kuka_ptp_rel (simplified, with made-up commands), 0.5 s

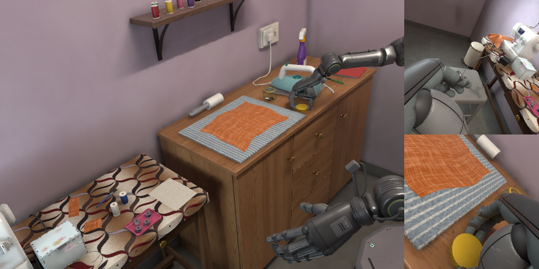R joints -14 40 111 16 -63 39, 439 -538 19, 0 0 -100, 91 -42 0, 49, tips 18 22 148, 28 89 149, 7 88 149, -12 49 70, -25 47 63. L joints 6 24 109 21 -55 79, 664 340 167, 54 -62 -57, -70 -71 11, 114, tips 18 13 147, 25 -124 148, 5 -124 149, -15 -125 145, -33 -123 122. Torso joints 853. Camera 794 963 831, 8 -85 -52, -99 -2 -11

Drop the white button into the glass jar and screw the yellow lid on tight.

R: PTP_REL {A1 0.68, A2 11.98, A3 3.95, A4 12.99, A5 0.90, A6 -2.87}
R: GRIP(33.9)
R: SET_ring({ring_x -0.3, ring_y 1.6, ring_z -2.6})
R: SET_little({little_x -0.5, little_y 1.0, little_z -0.6})
